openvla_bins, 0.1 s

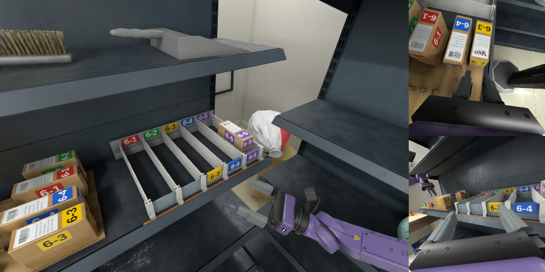R 119 168 520, -90 -35 25, 41 -52 75, 94. L -456 210 346, 52 47 72, 54 48 -70, 28. Base. Head 0 34. Camera 1400, 0 -82 -57

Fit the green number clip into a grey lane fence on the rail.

128 128 128 128 128 128 255 111 135 121 127 127 129 76 128 128 128 128 128
